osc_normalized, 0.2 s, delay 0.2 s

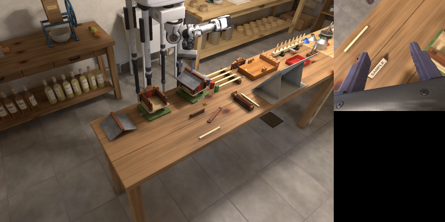R 636 -176 1133, 54 -46 -71, -64 -77 1, 60. Base. Camera 1518 -877 1873, -61 39 -69, 54 84 0

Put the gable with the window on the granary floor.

[0.121, 0.260, -0.046, -0.003, 0.001, 0.231, -0.10, 0.000, 0.000, 0.000]
